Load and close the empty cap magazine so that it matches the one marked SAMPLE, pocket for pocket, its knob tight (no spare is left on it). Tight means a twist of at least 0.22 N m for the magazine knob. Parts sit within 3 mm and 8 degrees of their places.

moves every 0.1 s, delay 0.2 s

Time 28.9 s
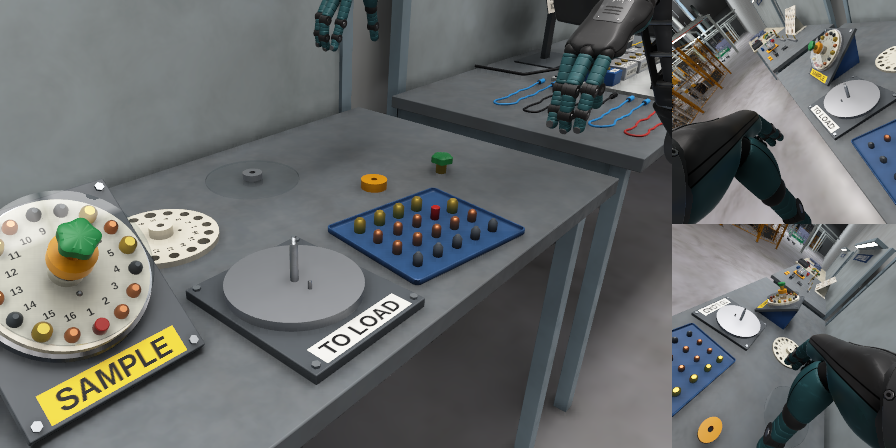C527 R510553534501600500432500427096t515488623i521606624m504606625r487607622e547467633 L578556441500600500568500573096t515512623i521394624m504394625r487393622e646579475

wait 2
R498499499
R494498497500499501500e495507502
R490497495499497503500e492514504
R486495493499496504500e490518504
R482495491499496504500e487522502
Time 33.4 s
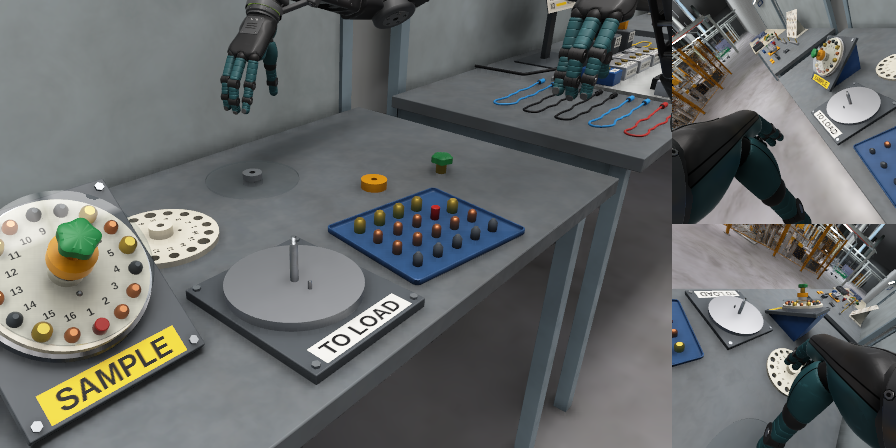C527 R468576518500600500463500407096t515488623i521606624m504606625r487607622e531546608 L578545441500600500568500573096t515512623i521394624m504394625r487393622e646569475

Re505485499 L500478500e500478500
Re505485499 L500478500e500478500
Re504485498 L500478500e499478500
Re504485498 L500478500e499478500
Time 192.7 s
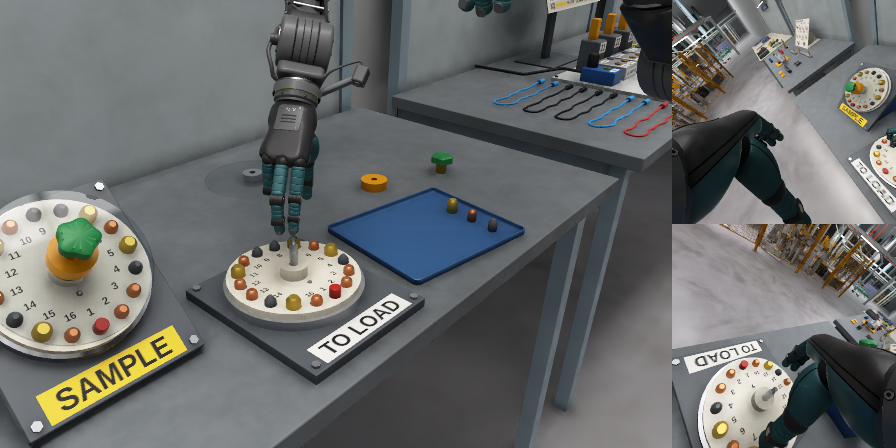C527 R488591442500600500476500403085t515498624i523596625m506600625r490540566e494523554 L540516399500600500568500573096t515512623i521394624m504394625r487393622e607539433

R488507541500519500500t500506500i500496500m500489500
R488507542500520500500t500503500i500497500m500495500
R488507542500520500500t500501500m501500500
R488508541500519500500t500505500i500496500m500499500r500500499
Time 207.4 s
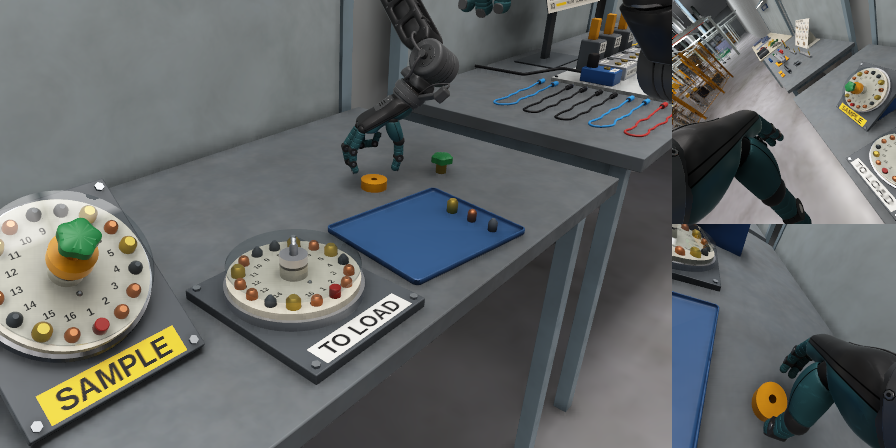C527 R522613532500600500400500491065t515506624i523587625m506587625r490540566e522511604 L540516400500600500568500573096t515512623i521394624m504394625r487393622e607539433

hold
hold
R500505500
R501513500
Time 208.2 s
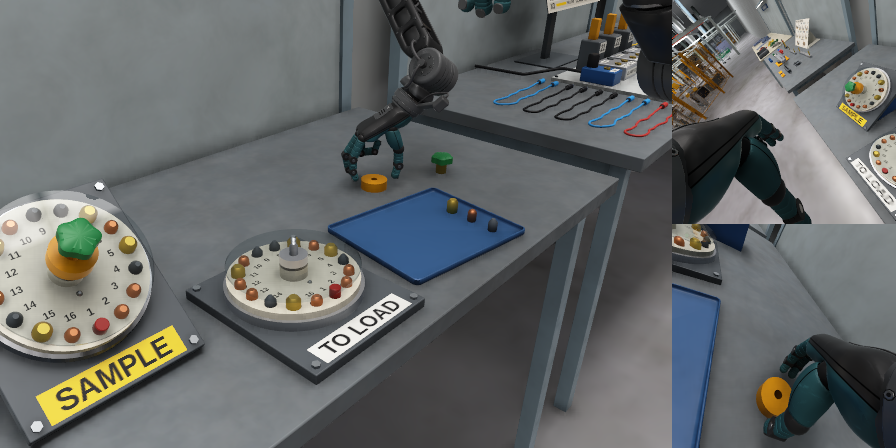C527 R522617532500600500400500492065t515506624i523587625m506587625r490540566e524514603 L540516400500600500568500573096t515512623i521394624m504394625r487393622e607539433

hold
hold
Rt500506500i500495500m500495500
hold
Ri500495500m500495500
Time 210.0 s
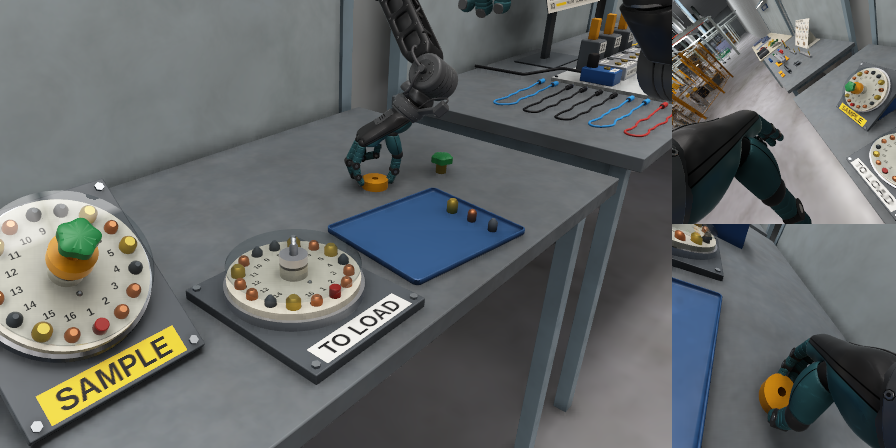C527 R522619532500600500400500492042t515518624i524575625m506576625r490540562e525515603 L540516400500600500568500573096t515512623i521394624m504394625r487393622e607539433

R487470465500496500500m500493498e488502491
R483478453500496500500r500501497e495516485
R483486449500496500500e501526480
R483490447500496500500e501530476
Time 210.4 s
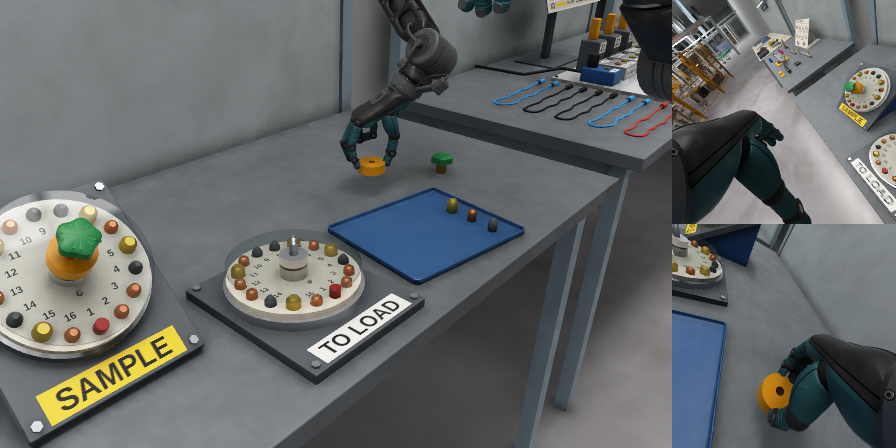C527 R518606522500600500401500488041t515518624i524575625m506574625r490540559e520512602 L540516400500600500568500573096t515512623i521394624m504394625r487393622e607539433

R482490447500496500500i499488498r500501499
R481490447500496500500
R481490447500496500500
R482490447499496500500r500501499e496524463
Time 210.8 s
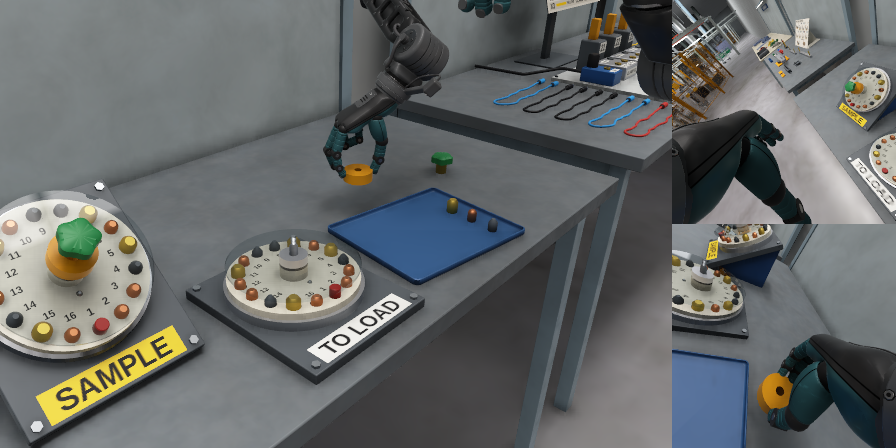C527 R511602500500600500402501482041t515518624i524575625m506574625r490542557e520524592 L540516400500600500568500573096t515512623i521394624m504394625r487393622e607539433

R482490447499496500500e494521460
R481490447499496500500e494519458
R481489447500496500500e494517456
R482489447500495501500e494514455
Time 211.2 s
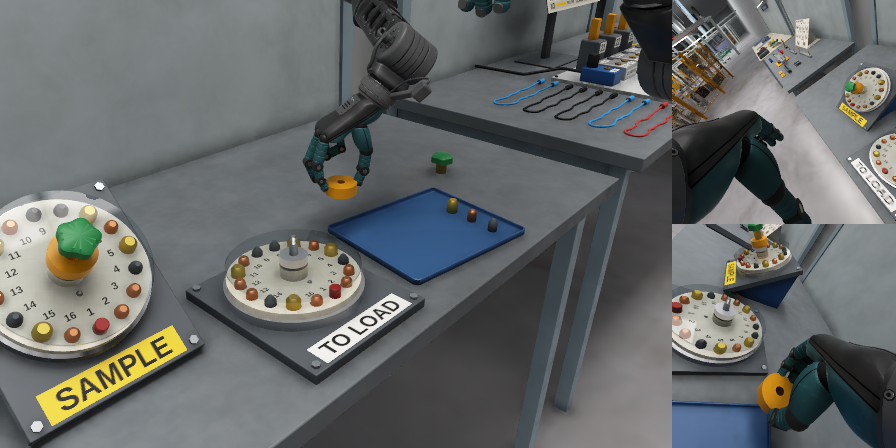C527 R503598477501600500403501477041t515518624i524575625m506574625r490543556e519535576 L540516400500600500568500573096t515512623i521394624m504394625r487393622e608539433

R482490448499496501500e494510454
R482490449499496500500e493506454
R483490451499496500500e494503455
R485492456500496500500e495501460
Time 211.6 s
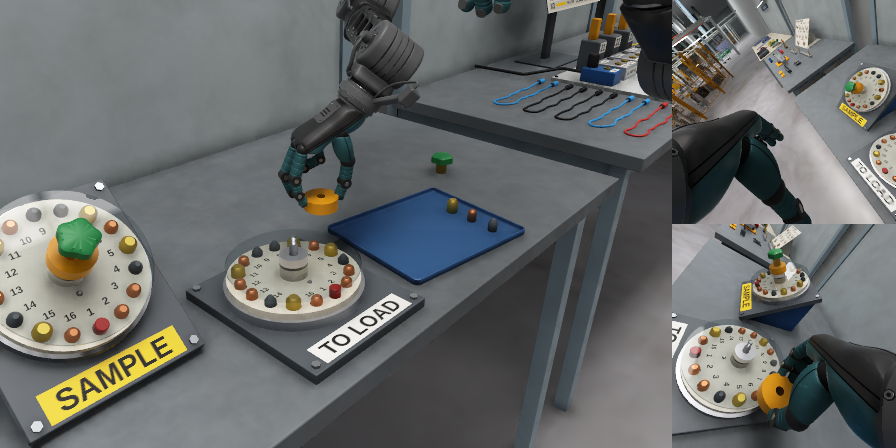C527 R495594455500600500404500471041t515518624i524575625m506574625r490543556e517541557 L540516400500600500568500573096t515512623i521394624m504394625r487393622e607539433

R488495464500497500500e496499466
R490500474
R494504484499499500500
R498504493
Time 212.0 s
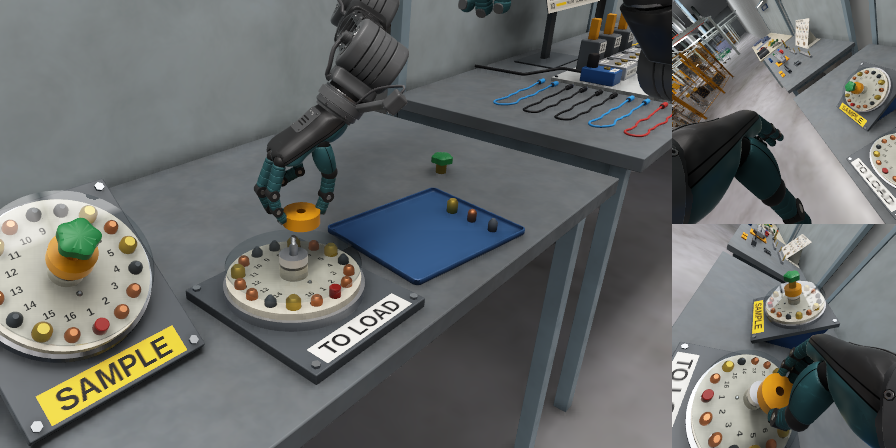C527 R489591438500600500406500466041t515518624i524575625m506574625r490543556e514541540 L540516400500600500568500573096t515512623i521394624m504394625r487393622e607539433

Rt503520496i498488498
hold
hold
R498501502498500500500
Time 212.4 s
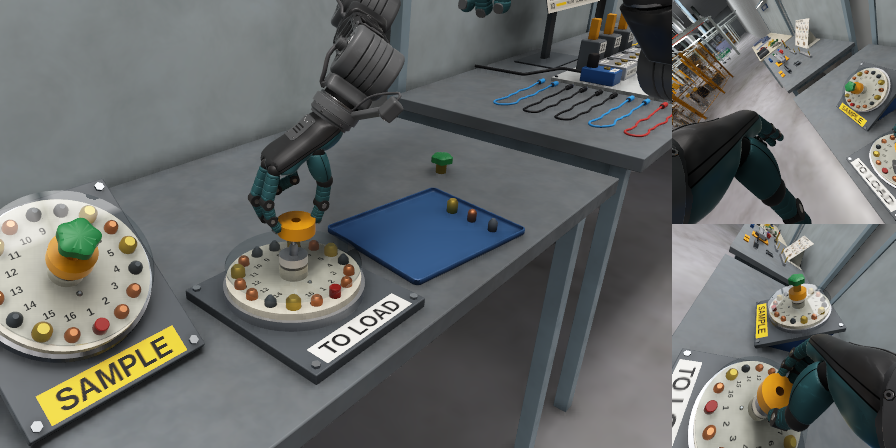C527 R488592435501600499406500465041t515518624i524575625m506574625r490543556e514541536 L540516400500600500568500573096t515512623i521394624m504394625r487393622e607539433

R496502504496500500500
hold
R498500501
hold
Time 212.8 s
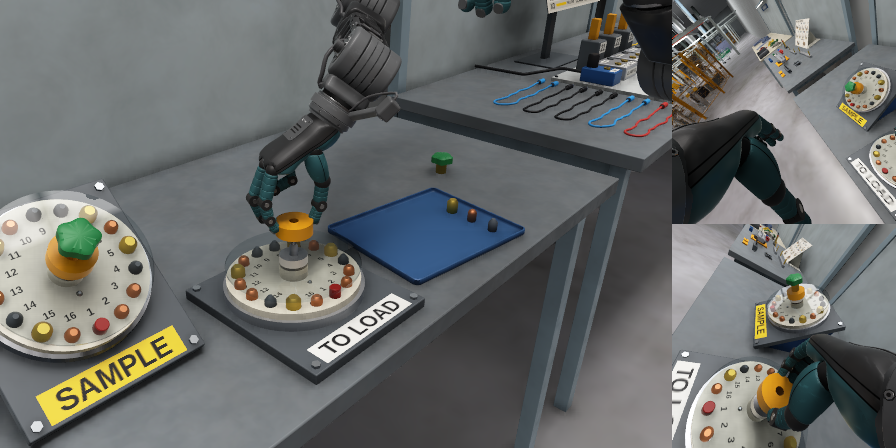C527 R487593436501600496406499465041t516518624i524575625m506574625r490543556e514541538 L540516400500600500568500573096t515512623i521394624m504394625r487393622e607539433

hold
R500500500
R500501500
R500502499499500500500
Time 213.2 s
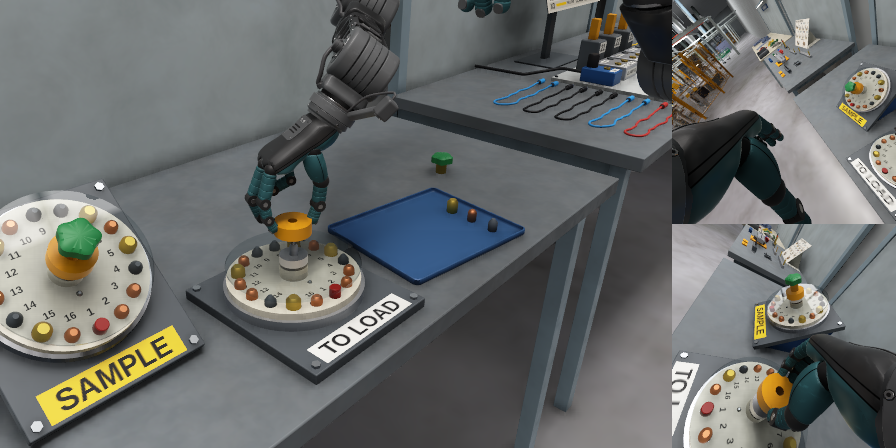C527 R487593436501600496406499465041t516518624i524575625m506574625r490543556e514541538 L540516400500600500568500573096t515512623i521394624m504394625r487393622e607539433

hold
R500502500
R500503500
R500505500
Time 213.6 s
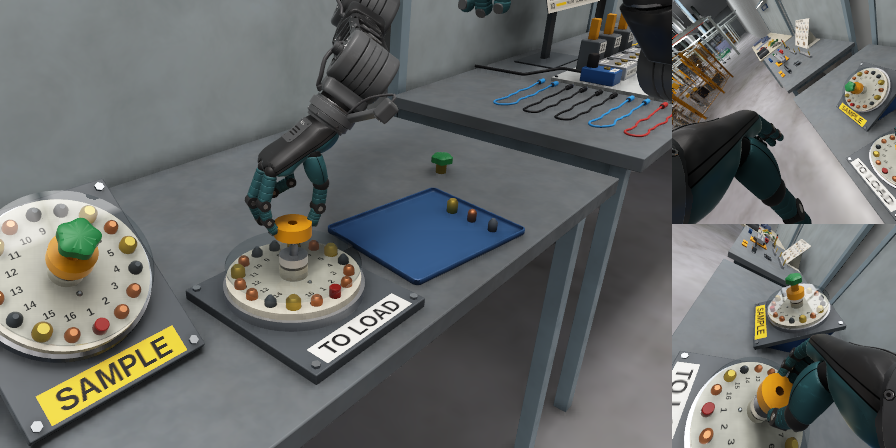C527 R487594436500600495406499465041t516518624i524575625m506574625r490543556e514541539 L540516400500600500568500573096t515512623i521394624m504394625r487393622e607539433

R500506500
R500506500
R500505500
R500505500
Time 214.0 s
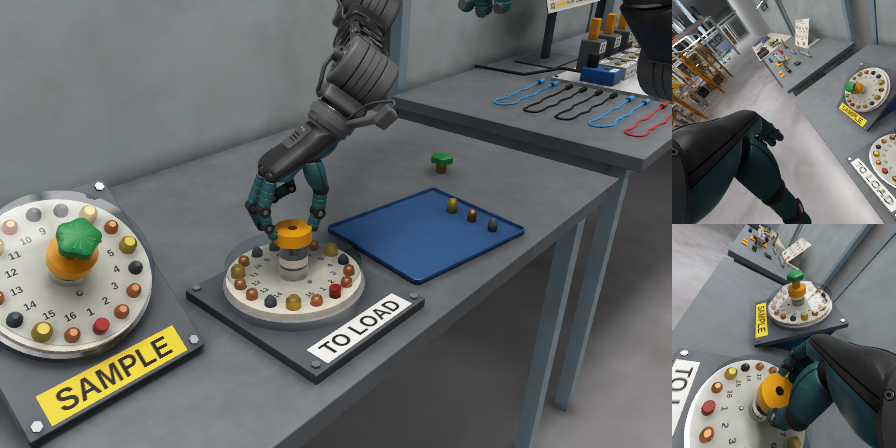C527 R487596436501600495406499465041t516518624i524575625m506574625r490543556e515542538 L540516400500600500568500573096t515512623i521394624m504394625r487393622e607539433

R500506500
R500506500
R500505500
R500505500
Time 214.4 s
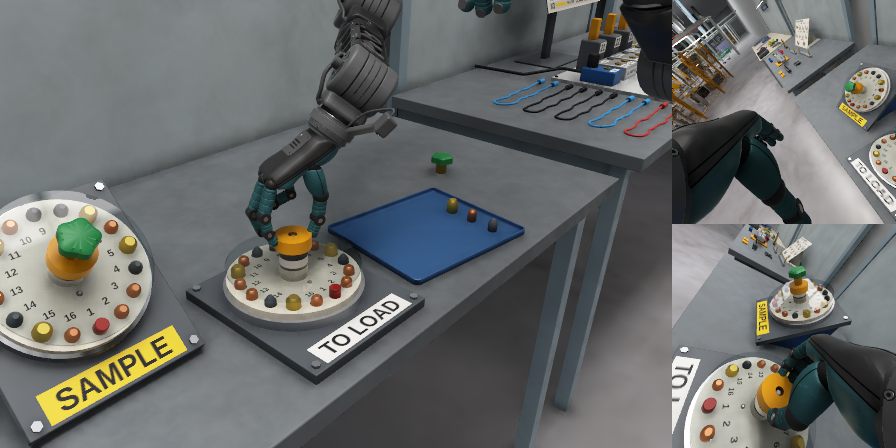C527 R487599436501600495406499465041t516518624i524575625m506573625r490543556e516542538 L540516400500600500568500573096t515512623i521394624m504394625r487393622e607539433

R500505500
R500506500
R500505500i498488498m500494499
R500503500
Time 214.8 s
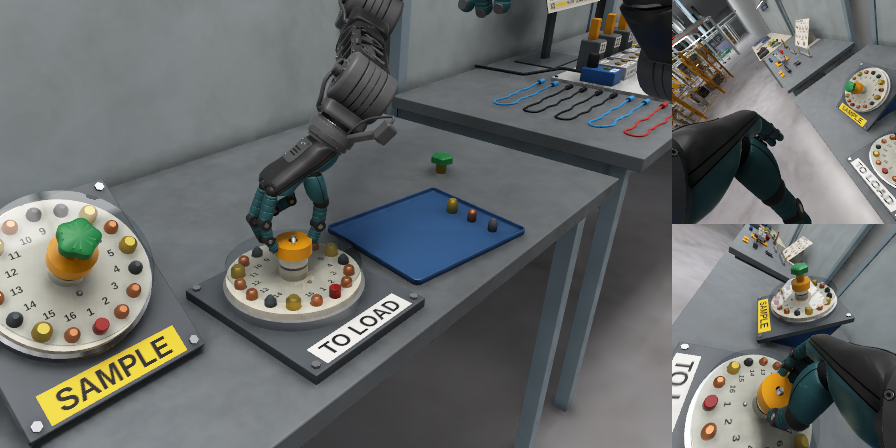C527 R487601436501600495406499465041t516518624i524575625m506573625r490543556e516542538 L540516400500600500568500573096t515512623i521394624m504394625r487393622e607539433

hold
hold
R500500500
hold
hold
hold
R500500500
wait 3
Rt501514498i499491499m500496499
Rt500504500i500497500m500499500
Rt500499500i500501500m500501500
Rt500497500i500503500m500503500
Rt500495500i500505500m500507500
Rt500493500i500508500m500510500r500498505
Rt500495500i500505500m500506500r500499505
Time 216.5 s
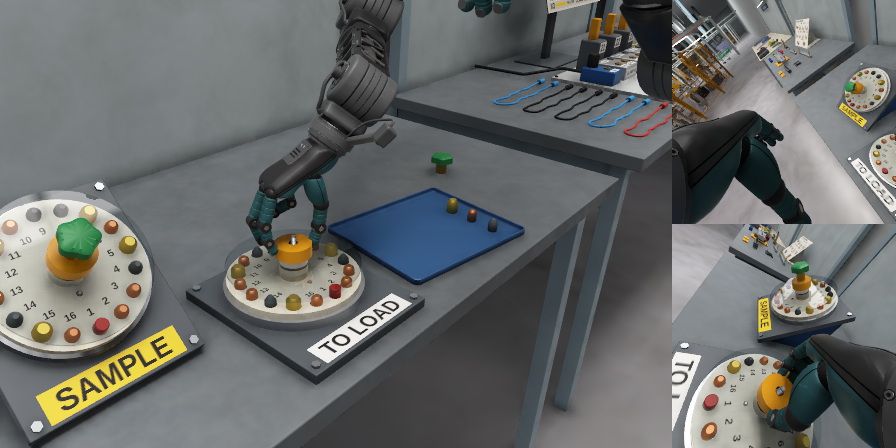C527 R487601436500600495406499465045t515516624i524577626m506575625r490543556e516542538 L540516400500600500568500573096t515512623i521394624m504394625r487393622e607539433

Rt500498500r500499506
R501498501r500499505
R502488503r500499505
R505481510
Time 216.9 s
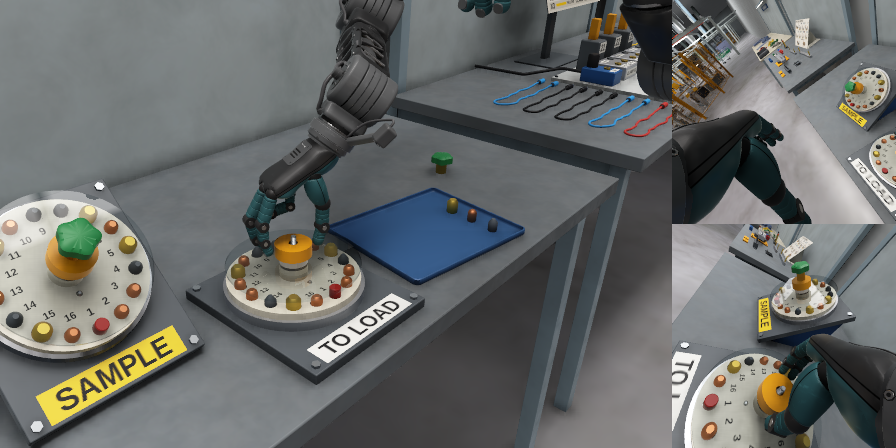C527 R487602436501600495406499465058t515510624i524583626m506583625r490541561e516542538 L540516400500600500568500573096t515512623i521394624m504394625r487393622e607539433

R514485524501501500500
R523494538501502500500
R528501545501503500500e506499541
R528503547
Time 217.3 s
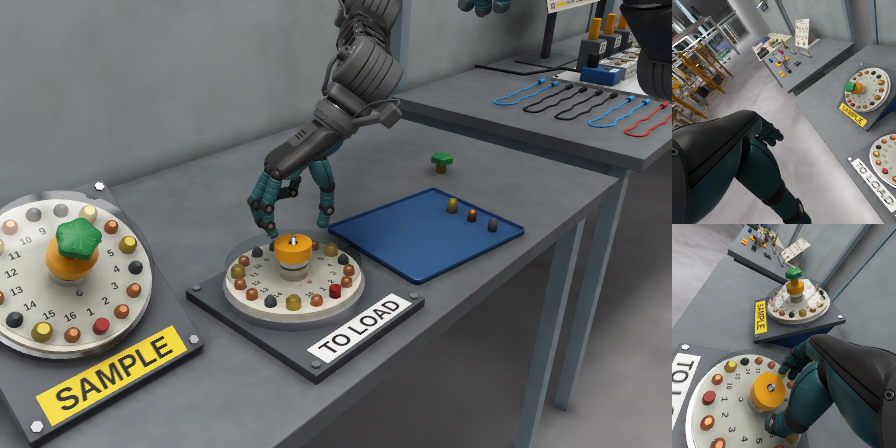C527 R490596440500600495406499466058t515510624i524583626m506583625r490540566e516542543 L539516399500600500568500573096t515512623i521394624m504394625r487393622e607539433

R528504546501502500500
R529504547501502499500
R529504546501503499500
R528504546e507487538
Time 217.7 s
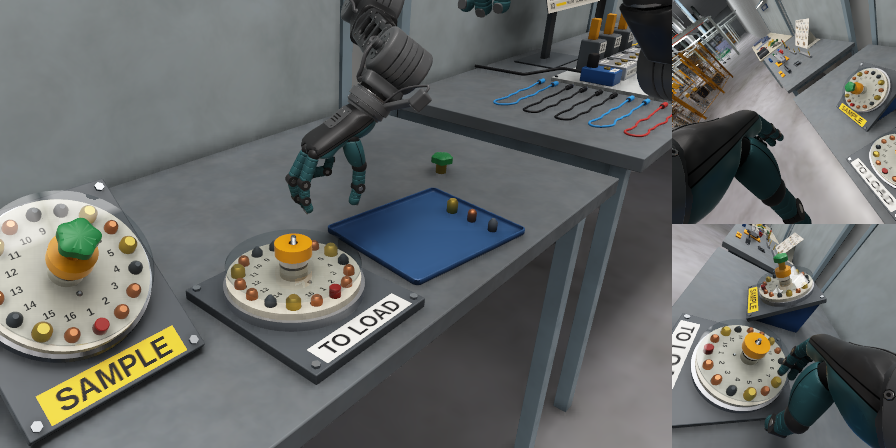C527 R502596460500600496405499469058t515510624i524583626m506583625r490540566e520541561 L539516400500600500568500573096t515512623i521394624m504394625r487393622e607539433

R528504546501502500500e505484537
R528504547501502500500e505482536
R529505547501503500500e506481534
R529505546
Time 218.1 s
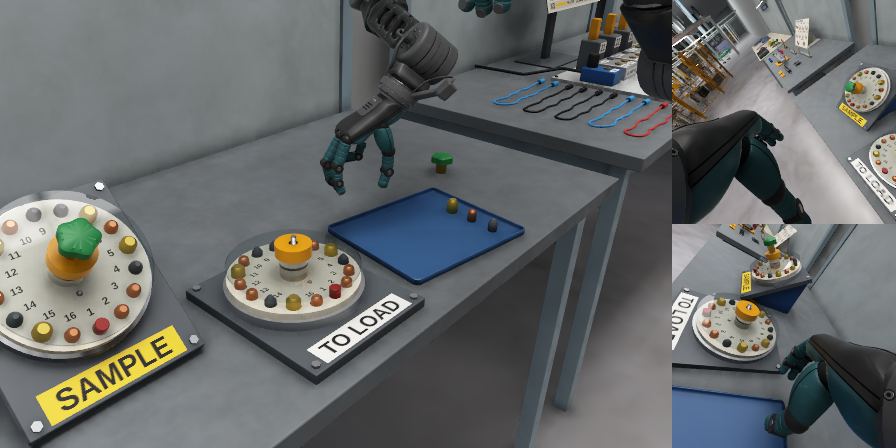C527 R514598479500600497404499472058t515510624i524583626m506583625r490540566e523536578 L540516400500600500568500573096t515512623i521394624m504394625r487393622e607539433

R529504546501502500500
R529504546501502500500
R528504546501503500500
R528504546e501477522
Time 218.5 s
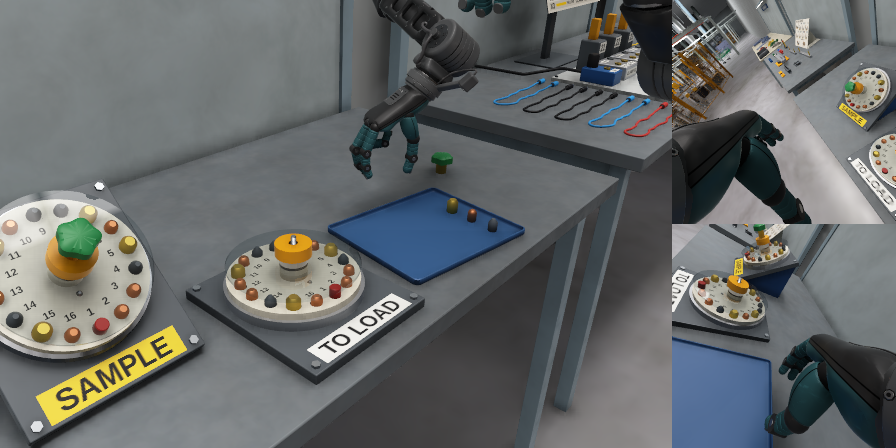C527 R526599499500600498403499475058t515510624i524583626m506583625r490540566e526527592 L540516400500600500568500573096t515512623i521394624m504394625r487393622e607539433

R528504547501502500500e499477520
R528504547501502500500
R529504546501503499500
R529504546
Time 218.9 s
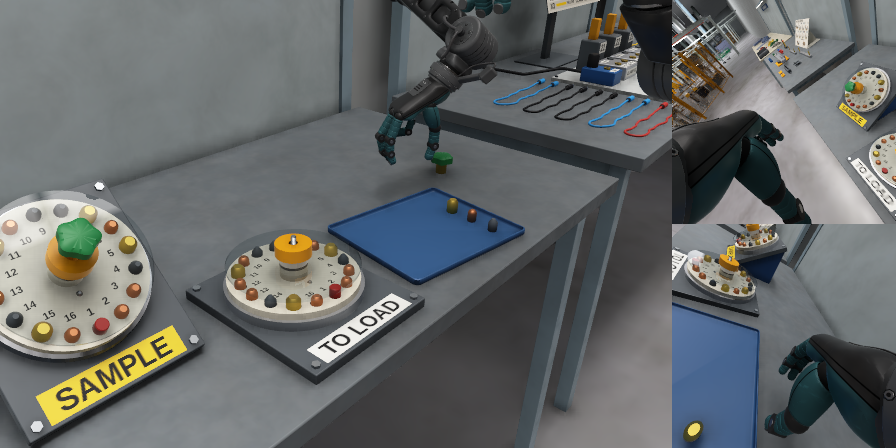C527 R538601519500600498402499479058t515510624i524583626m506583625r490540566e527518601 L540516400500600500568500573096t515512623i521394624m504394625r487393622e607539433

R527504545500502500500
R526504544501502500500
R523506538501502500500
R519508531501502500500e505496504
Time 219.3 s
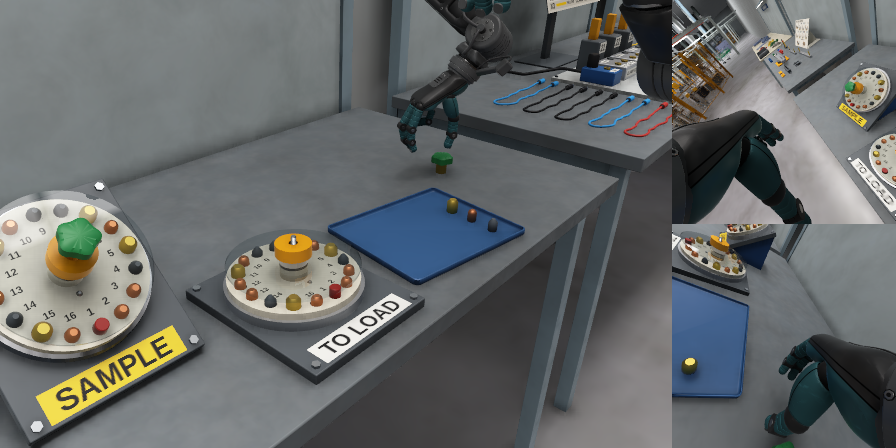C527 R550602538500600499402500482058t515510624i524583626m506583625r490540566e529509608 L540516400500600500568500573096t515512623i521394624m504394625r487393622e607539433

R512513519
R506515509
R502510503
hold
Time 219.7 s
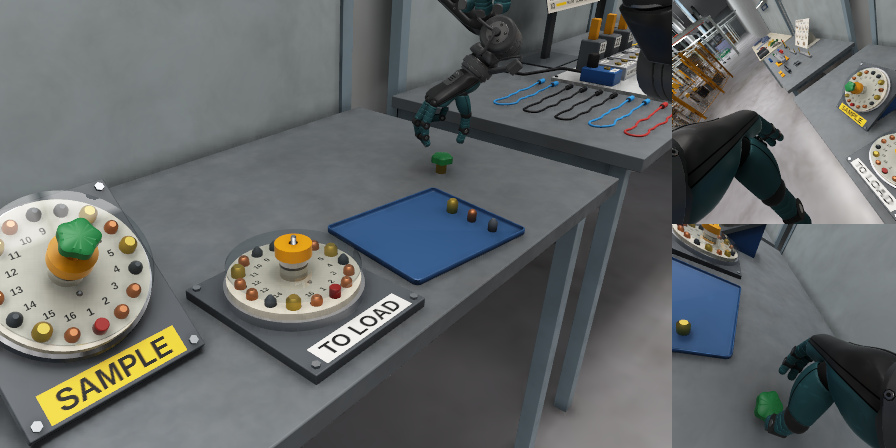C527 R558606551500600500401500484058t515510624i524583626m506583625r490540566e531507610 L540516400500600500568500573096t515512623i521394624m504394625r487393622e607539433

hold
hold
R500508499
R500516500500501500500
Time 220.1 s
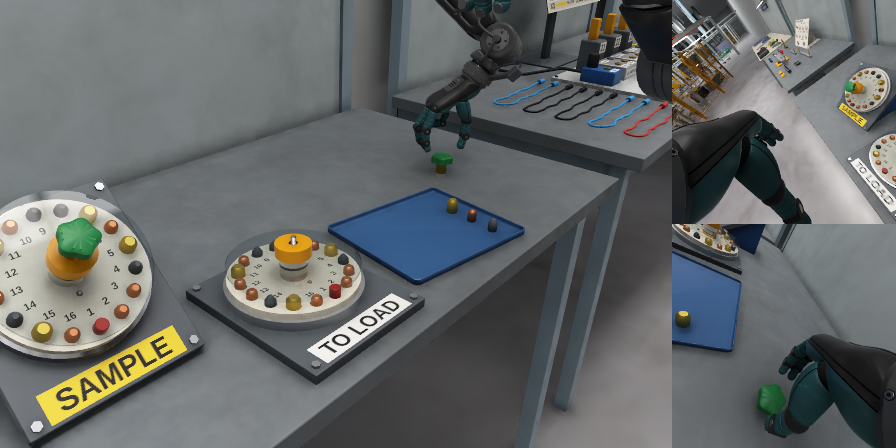C527 R558608552500600500401500484058t515510624i524583626m506583625r490540566e532508610 L540516400500600500568500573096t515512623i521394624m504394625r487393622e607539433

R500517500
R500513500
R500507500
hold
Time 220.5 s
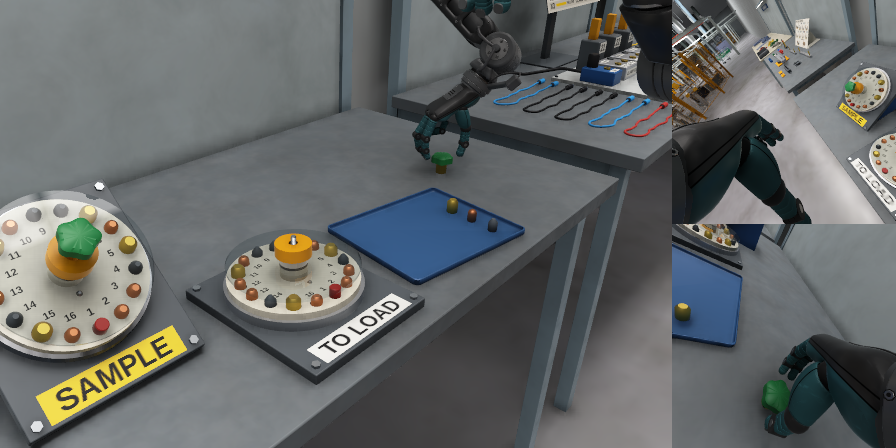C527 R559613552500600500401500485058t515510624i524583626m506583625r490540566e535510609 L540516400500600500568500573096t515512623i521394624m504394625r487393622e607539433

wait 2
Rt500505500i500495500m500495500
hold
Rt500505500i500495500m500495500
Rt500504500i500495500m500495500
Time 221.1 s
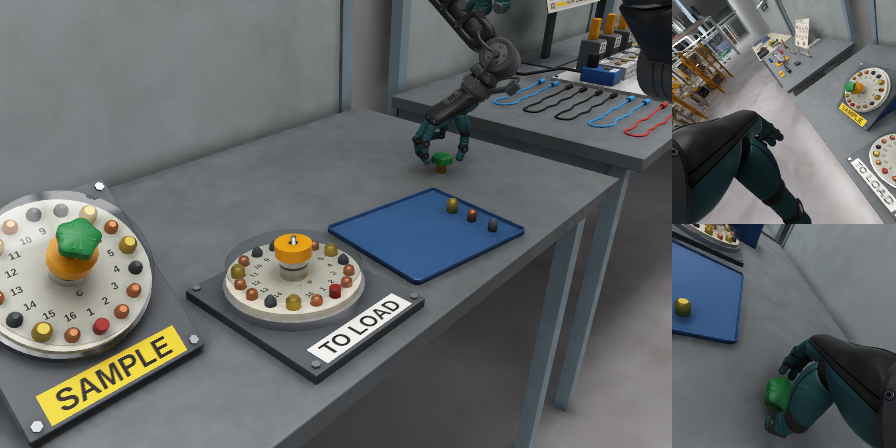C527 R559615552500600500401500485056t515511624i524582626m506582625r490540566e535511609 L540516400500600500568500573096t515512623i521394624m504394625r487393622e607539433

Rt500504500i500494500m500495500
Rt500504500i500494500m500495500
Rt500504500i500494500m500495500
Rt500504500i500497500m500495500
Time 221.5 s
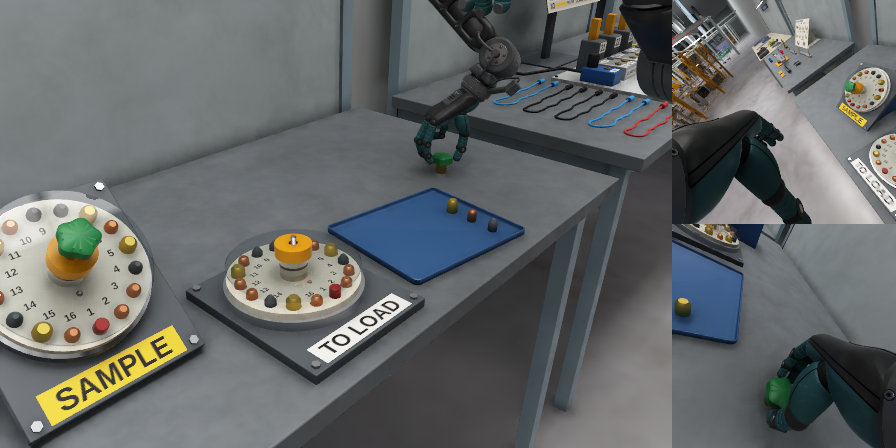C527 R559615552500600500401500485043t515517624i524575626m506575625r490540566e535511609 L540516400500600500568500573096t515512623i521394624m504394625r487393622e607539433

Rt500501500m500499500
Rt501511498i499494498m500496498r500500499
Rt501522495i498489497m500491497r500500497
Rt502530491i498485496m500487495
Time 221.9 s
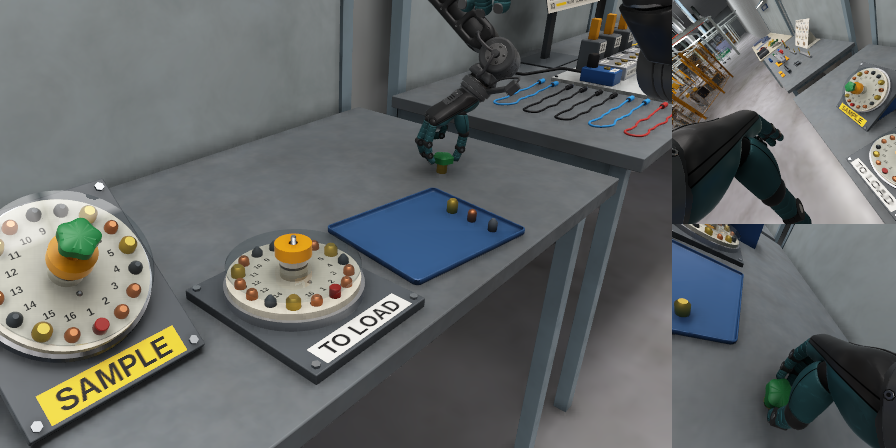C527 R559615552500600500401500485039t515518625i524572626m506572626r490540566e535511609 L540516400500600500568500573096t515512623i521394624m504394625r487393622e607539433

R499493498t502528492r500500497
R497482495500499500500t503529492i498484496m499486496r500500497
R491476486500495500500t503528492
R483479473500488500500r500500497
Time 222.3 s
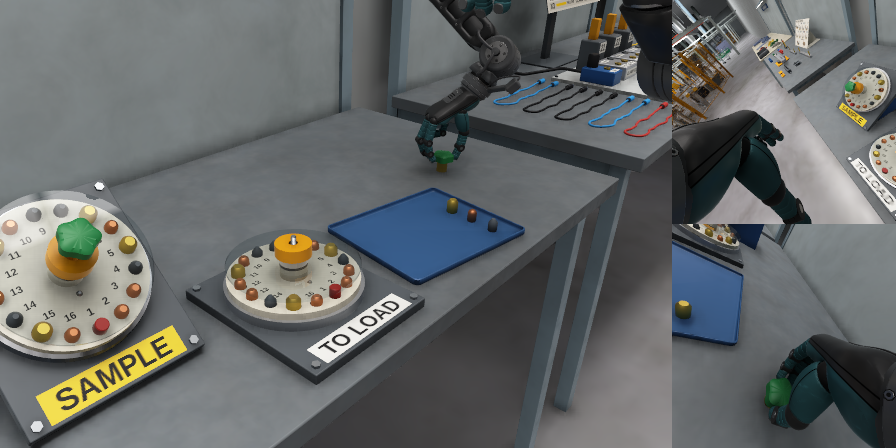C527 R558613551500600500401500485035t515521624i524571625m506571625r490541562e535511609 L540516400500600500568500573096t515512623i521394624m504394625r487393622e607539433

R477485462500483500500
R475490458500481500500r500501497
R475492458500481500500
R475492458499481500500e476500487
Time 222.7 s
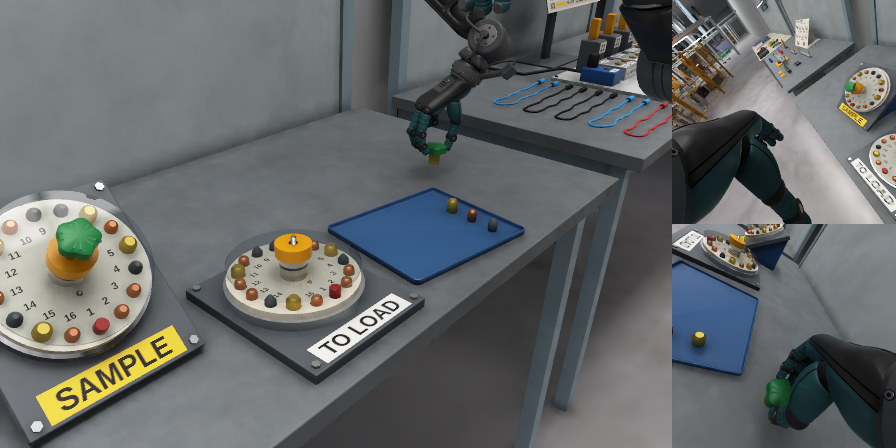C527 R551605539500600500405501467035t515520624i524571625m505571625r490541559e528508608 L540516400500600500568500573096t515512623i521394624m504394625r487393622e607539433

R474491458499481500500r500501499e475499486
R474491458500481500500e477499486
R475491458500482500500
R475492458500482500500
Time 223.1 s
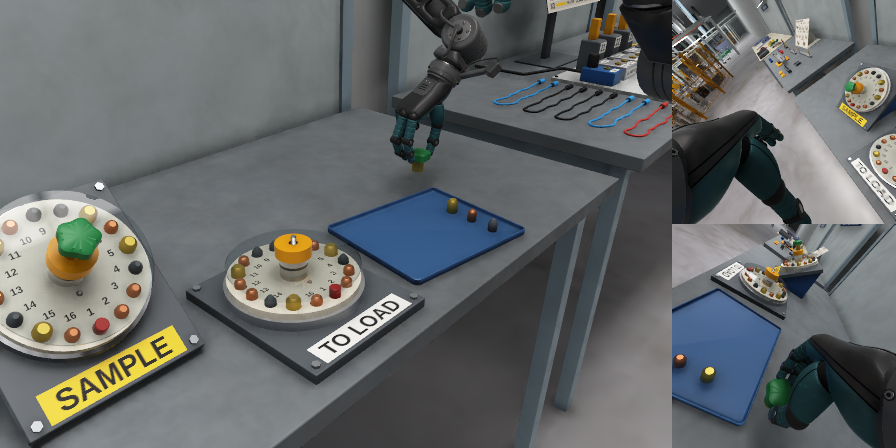C527 R540602522500600500418500442035t515520624i524571625m505571625r490542557e518508603 L540516400500600500568500573096t515512623i521394624m504394625r487393622e607539433

R475492458500481500500
R474492458499481500500
R474491458499481500500
R474491458500482500500
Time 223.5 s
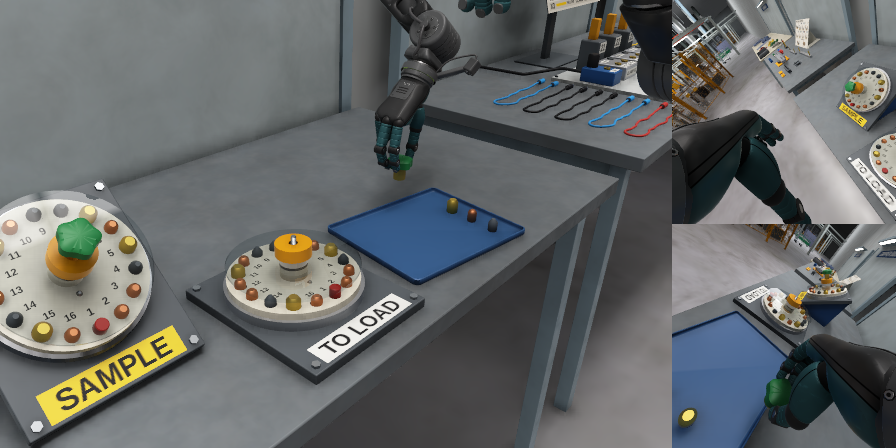C527 R530599504500600501437500422035t515520624i524571625m505570625r490542557e510509597 L540516400500600500568500573096t515512623i521394624m504394625r487393622e607539433

R474492458500482500500
R475492458500481499500
R475492458500481499500e478501473
R474491458500481500500
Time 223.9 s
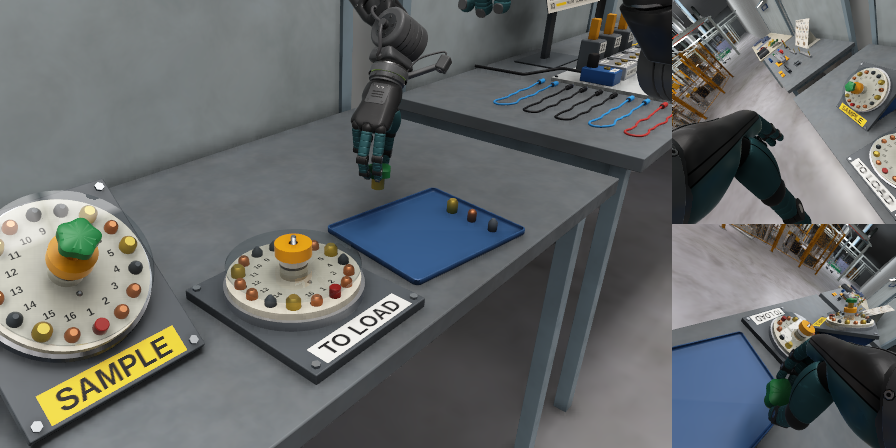C527 R519596486500600500460500408035t515520624i524571625m505570625r490542557e503510590 L540516400500600500568500573096t515512623i521394624m504394625r487393622e607539433

R474492458500481500500
R475492459500481500500
R475492458500482500500
R474491458500482500500
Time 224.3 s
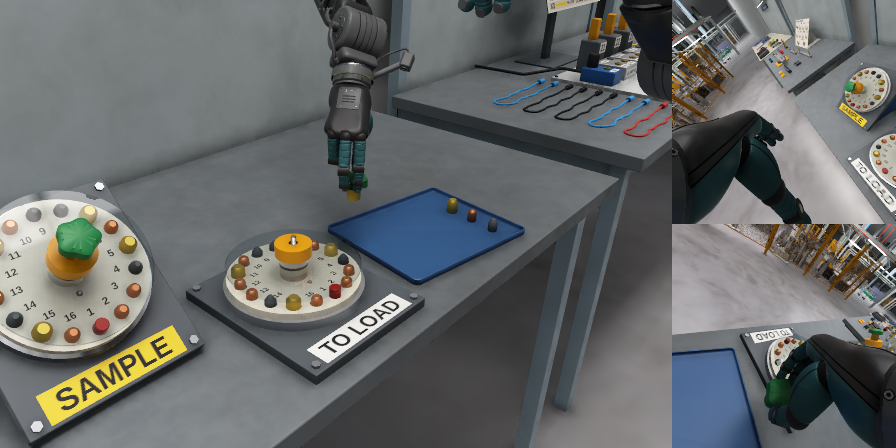C527 R508592469500600501487501401035t515520624i524571625m505570625r490542557e495511578 L540516400500600500568500573096t515512623i521394624m504394625r487393622e607539433

R475491458499481499500
R475492459499481499500
R476493461500482500500
R479493464500484500500
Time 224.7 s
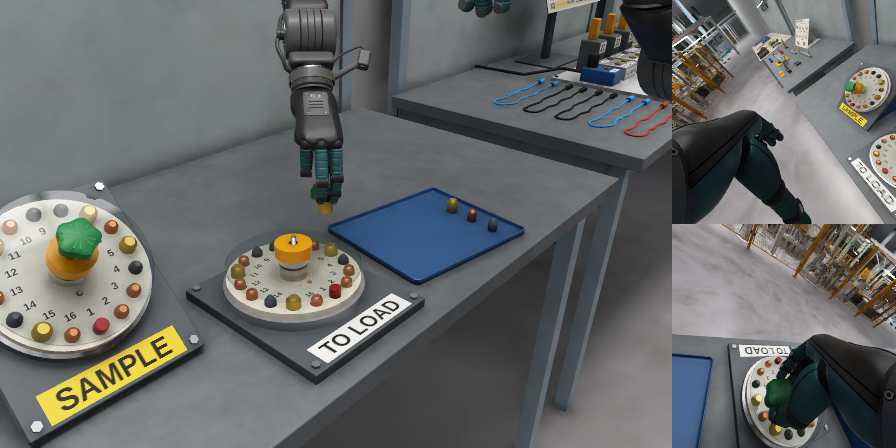C527 R497589451501600500514500401035t515520624i524571625m505570625r490542557e487511562 L540516400500600500568500573096t515512623i521394624m504394625r487393622e607539433

R484497471500487500500
R488503480500492500500
R493505489500496500500
R497503496
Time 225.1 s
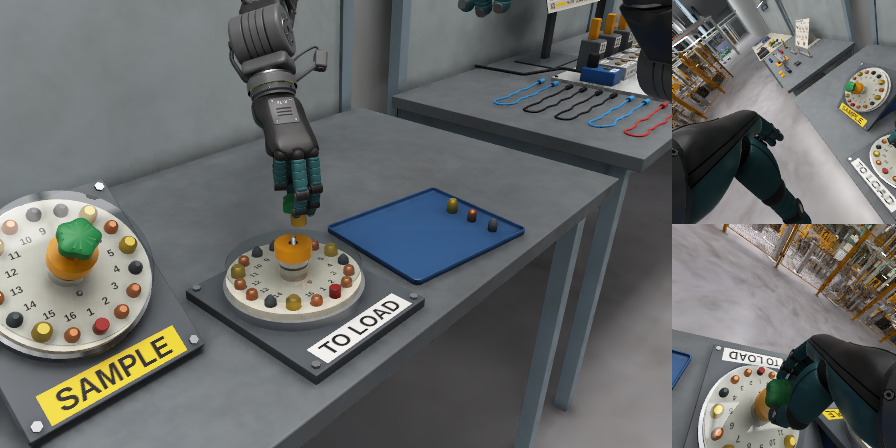C527 R489587437501600500535500406035t515520624i524571625m505570625r490542557e485512545 L539516400500600500568500573096t515512623i521394624m504394625r487393622e607539433

hold
hold
hold
R501501499499500501500
R501503498499500502500
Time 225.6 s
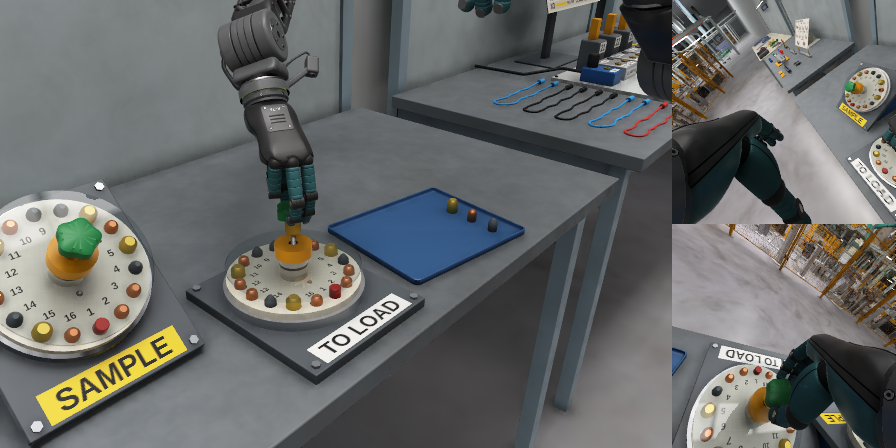C527 R488588435501600500537500407035t515520624i524571625m505570625r490542557e486513541 L540516400500600500568500573096t515512623i521394624m504394625r487393622e607539433

hold
hold
hold
R500500500
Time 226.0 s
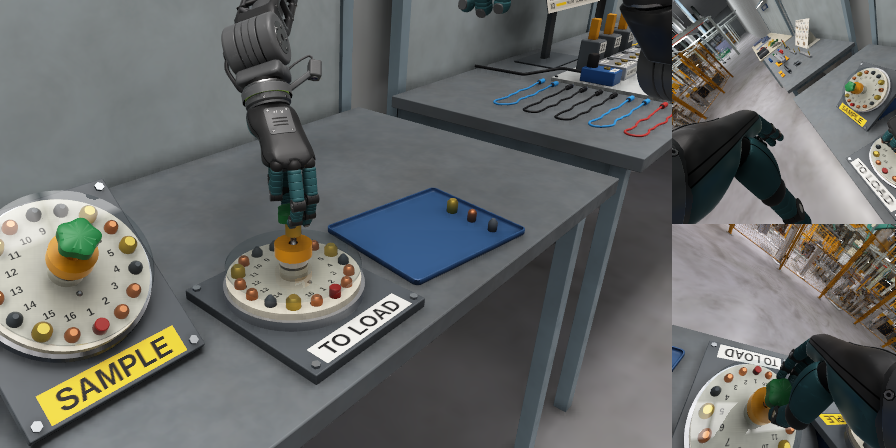C527 R488589434499600499537500407035t515520624i524571625m505570625r490542557e486514541 L540516400500600500568500573096t515512623i521394624m504394625r487393622e607539433

R500501500501500500500
R500502500
R500502499
R500503500
R500503500
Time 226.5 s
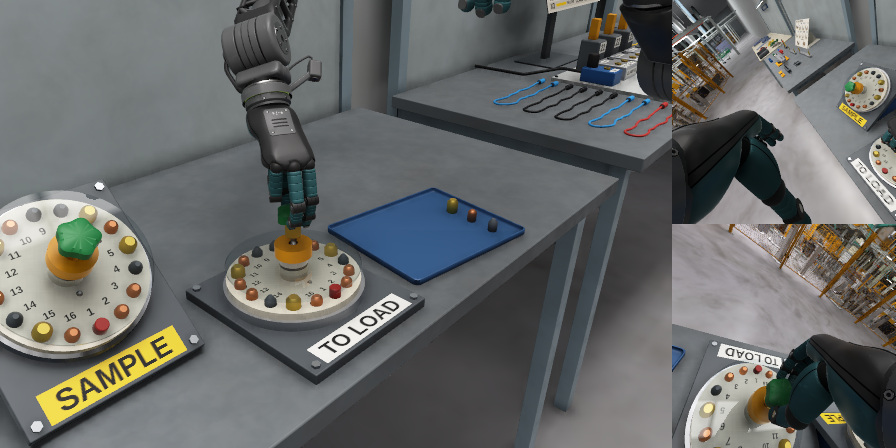C527 R488590435499600500537501407035t515520624i524571625m505570625r490542557e486514541 L540516400500600500568500573096t515512623i521394624m504394625r487393622e607539433

R500503500
R500503500
R500502500
hold
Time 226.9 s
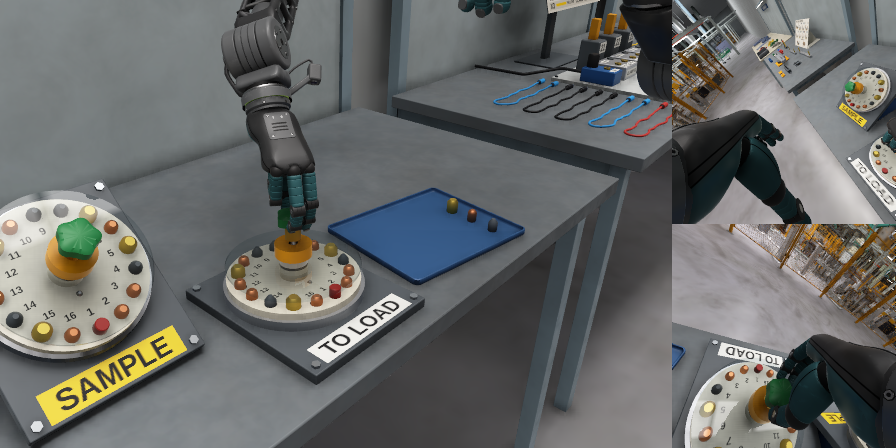C527 R488591434499600500537501407035t515520624i524571625m505570625r490542557e486514541 L540516400500600500568500573096t515512623i521394624m504394625r487393622e607539433

hold
R500500500500512500500
R500501500500524500500
R500501500500530500500
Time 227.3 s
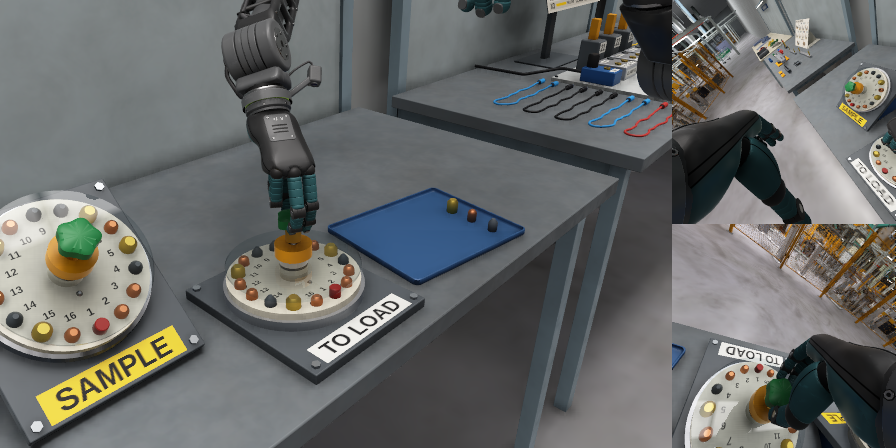C527 R488591434499600500535501406035t515520624i524571625m505570625r490542557e486515540 L540516400500600500568500573096t515512623i521394624m504394625r487393622e607539433

R500501500500530500500
R500501500500530500500
R500501500500530500500
R500501500500530500500
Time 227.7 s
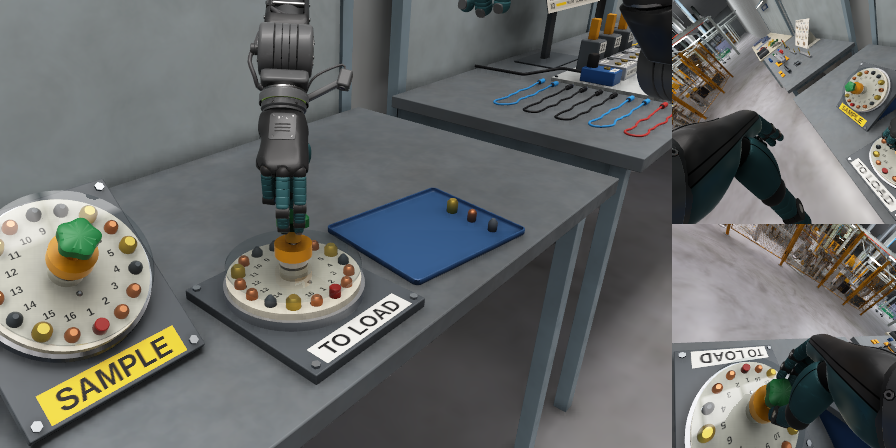C527 R488591434499600501494501400035t515520624i524571625m505570625r490542557e488517545 L540516400500600500568500573096t515512623i521394624m504394625r487393622e607539433

R500501500500530500500
R500501500500531500500
R500501500500531500500
R500501500500530500500e515516488
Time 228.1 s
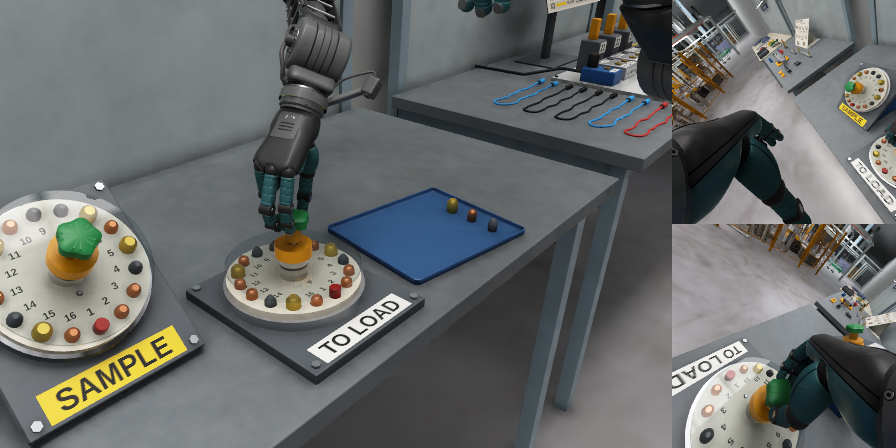C527 R488592434500600501452501412035t514520624i524571625m505570625r490542557e493524545 L540516400500600500568500573096t515512623i521394624m504394625r487393622e607539433

R500501500500528500500
R500501500500518500500
hold
hold
